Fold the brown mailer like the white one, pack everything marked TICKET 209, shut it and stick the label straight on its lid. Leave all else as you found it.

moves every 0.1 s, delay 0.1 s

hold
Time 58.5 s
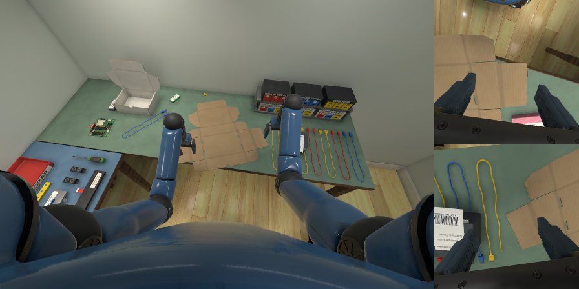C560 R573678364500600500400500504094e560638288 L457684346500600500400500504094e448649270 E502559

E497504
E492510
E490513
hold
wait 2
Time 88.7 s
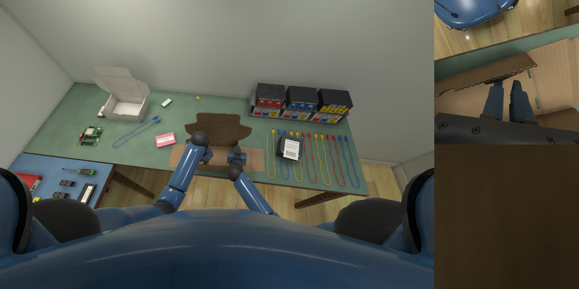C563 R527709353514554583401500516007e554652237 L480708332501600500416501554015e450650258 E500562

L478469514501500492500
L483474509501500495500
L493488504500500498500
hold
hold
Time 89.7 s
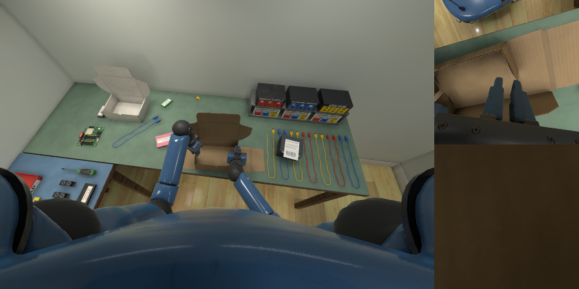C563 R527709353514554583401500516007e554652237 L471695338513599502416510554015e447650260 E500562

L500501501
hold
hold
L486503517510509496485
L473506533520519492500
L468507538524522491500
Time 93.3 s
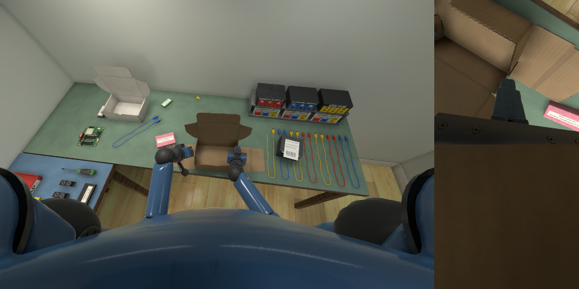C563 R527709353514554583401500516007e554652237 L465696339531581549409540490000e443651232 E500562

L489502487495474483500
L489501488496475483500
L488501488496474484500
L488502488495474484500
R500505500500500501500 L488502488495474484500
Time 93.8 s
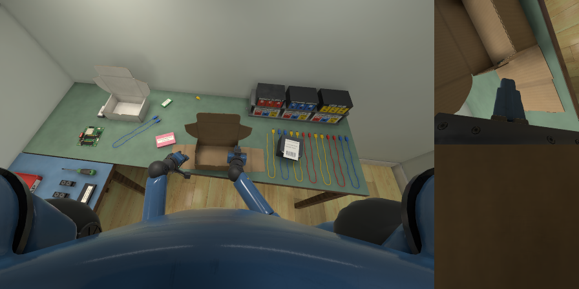C563 R527709353514554583401500516007e554652237 L458696332529577557443562446000e445649219 E500562

R501504500500500504500 L488502487495474484500
R502504500500500507500 L488502487495474483500
R503504499501500509500 L488503487496474484500
R502504499501500509500 L488506487497475486500
R502504500500500509500 L487519489502479493500
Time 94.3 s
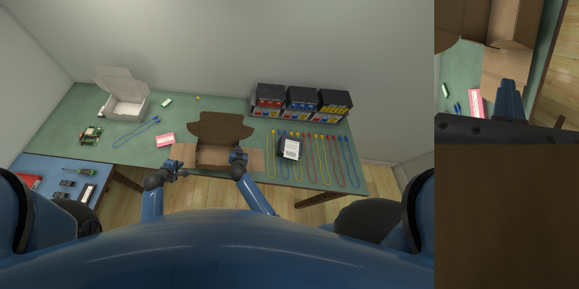C563 R528709353508555583402491516007e555651236 L452698324522574564497566425000e448645209 E500562

R502503500500500510500 L487532492507485502500
R502504499501500510500 L489538495510493511500
R501503499501500509500 L492538499511500516500
R501503500500500507500 L497525500508502512500
R500503500 L500509500
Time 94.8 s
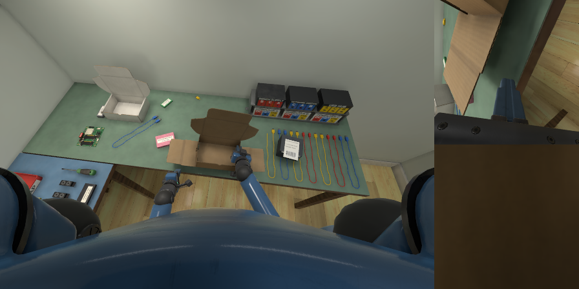C563 R528709352500555584404476515007e555651233 L446715321503564577501577436000e444643203 E500562

hold
hold
L499500513502500500500
L498500525504500500500
L498500529504500500500
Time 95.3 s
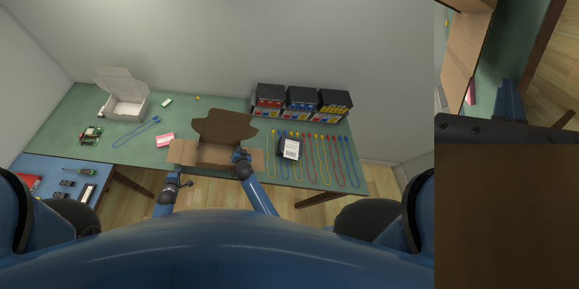C563 R528709353499555584404475515007e555651233 L446716325502561579499579439000e443644205 E500562

R500503500501501500500 L498498527503500500500
R499504500500501495500 L499489518503500500500
R499504500500501491500 L501480507503500500500
R498505500500500488500 L503474499504500500500
R498505500500500487500 L506471497505500500500
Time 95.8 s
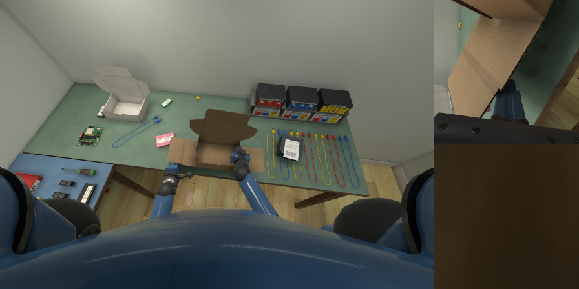C563 R528709352505555583402485516007e555651234 L446710334502556583499583444000e443646212 E500562

R498505500500500486500 L511472497505500500500
R498505500500500486500 L513476498504500499500
R499505500500500491500 L509486499
L503496500501500500500
hold
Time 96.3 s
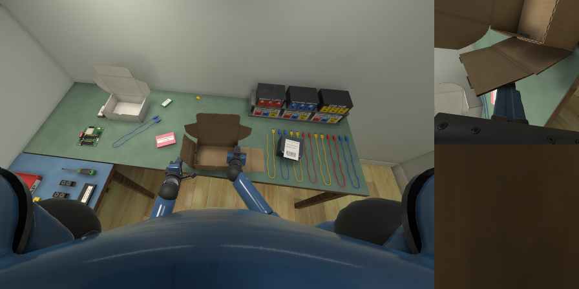C563 R527709352516554583401503517007e555652238 L451698332502550586500586450000e439644206 E500562

hold
L510496505500502500540
L520492508500504500540
L525495507500503501540
L526501503499501502540
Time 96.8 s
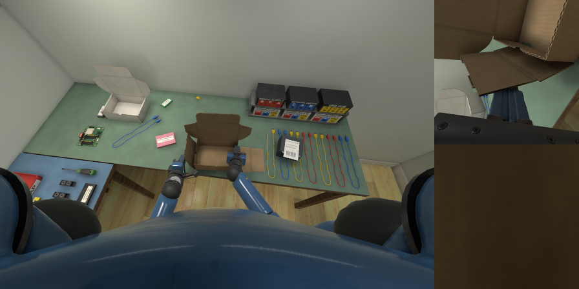C563 R527709353516554583401503517007e554652238 L456696334505550587498587450011e437644208 E500562

L522505502499504507540
L515507503500508513527
L510508504499510516500
L507508505498511518500
L507507507498512518500
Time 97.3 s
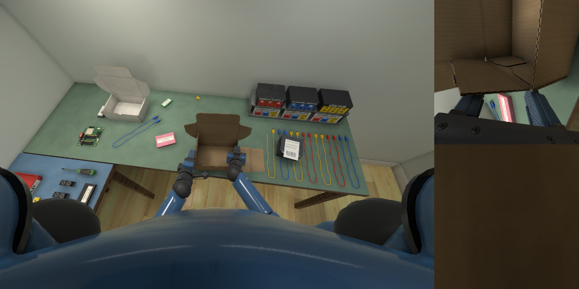C563 R527709352516554583401503517007e554652238 L465699335504552585474583451060e432646214 E500562

L507509508496512518500
L507511509495512518500
L507512509494513518500
L506513508493513518500
L506513508493513517500
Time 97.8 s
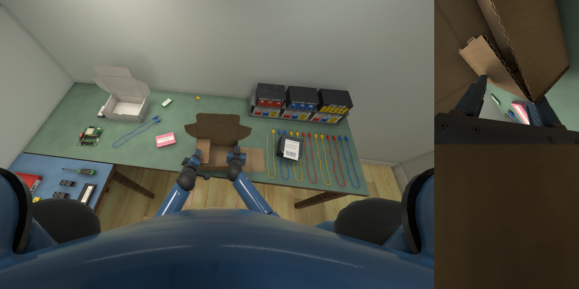C563 R527709353516554583401503517007e554652238 L469703340505559581437564457060e434649221 E500562

L506512508492513516500
L505510507491513516500
L504509506491513515500
L504510507491514515500
L504509507490515515500
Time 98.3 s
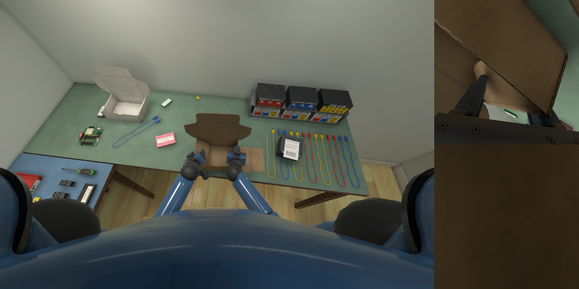C563 R527709352516554583401504517007e554652238 L472709343504571570412536469060e438651229 E500562

L504508507490515514500
L503508507491515513500
L503508507491515512500
L503508507491516512500
L502507506492516511500
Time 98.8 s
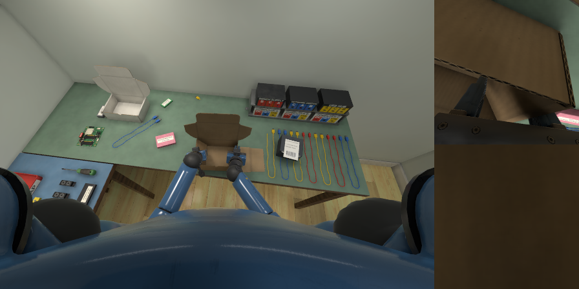C563 R527709352516554583401504517007e554652238 L474713347504583555401509494060e443652240 E500562

L501504504495510507500
hold
hold
hold
L497500501500499500460
L494500501500500500460
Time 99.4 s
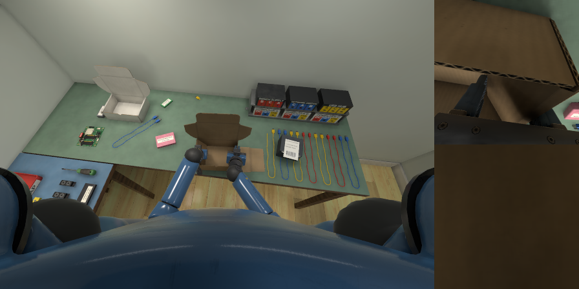C563 R527709352516554583401504517007e554652238 L475714348503587550400500506060e445652245 E500562

L493500501500500500460
L493499501
L494500501500500500460
L495500501500500500490
L494500501500500502490
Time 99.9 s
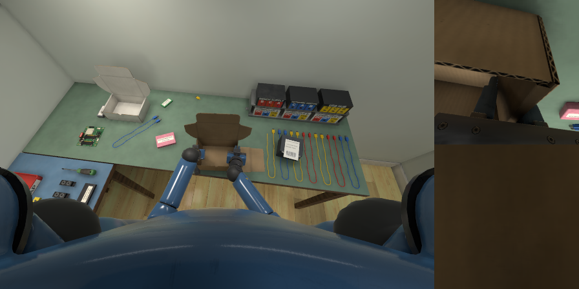C563 R527709352516554583401503516007e554652238 L472714348504587550400501506027e445652244 E500562

L495501501500500502490
R501505500501499498500 L498502501500499502493
L499501501500499501477
R502505500 L498501501500500501500
hold
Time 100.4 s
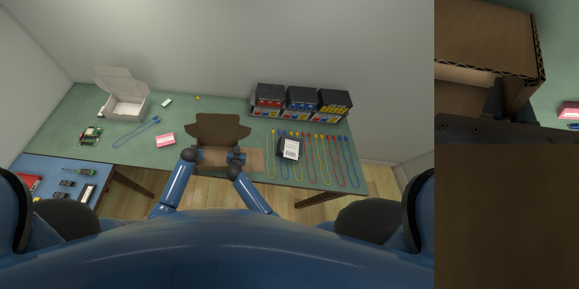C563 R527709353515554583401504516007e554652238 L469714349503587550400501505013e444652244 E500562

hold
hold
hold
L499504501500500500509
L499508501
L499511501
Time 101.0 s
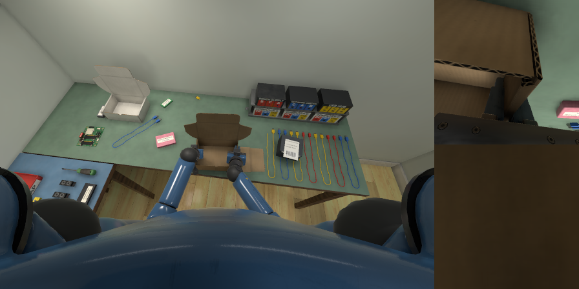C563 R527709353515554583401504516007e554652238 L469714349503587550400500505012e444652244 E500562

L499515501
L499517501500500500509
L499513501
L499512501
hold
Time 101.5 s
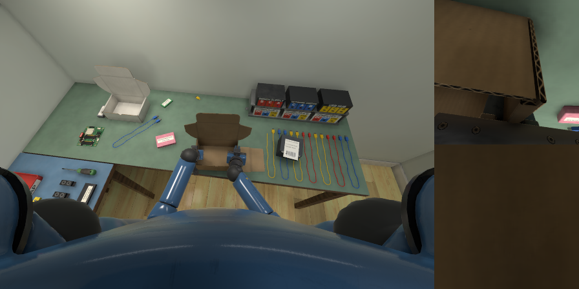C563 R527709353515554583401504516007e554652239 L470717349503587549400500505014e444652246 E500562

hold
L499510501502500500521
hold
hold
hold
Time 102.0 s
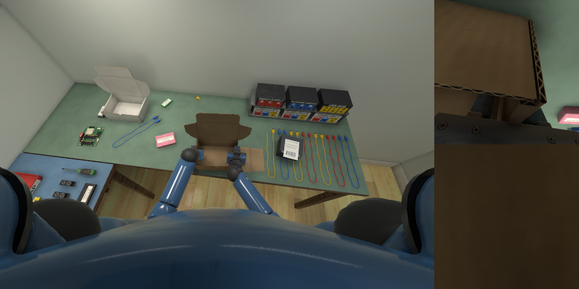C563 R527709353515554583401504516007e554652238 L470717349503587548400500505035e444652246 E500562

hold
L496510502502500504500
L494509502502500508500
L493508502503500510500
L493508502503500509500
L497506502503500503500
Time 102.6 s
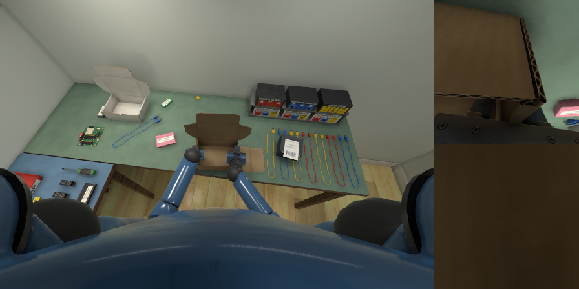C563 R527709353515554583401504516007e554652238 L468717349493587549401489505035e445652247 E500562

L500505502503500496500
L503504502503500491500
L505502503504500490500
L503502502503500494500
hold
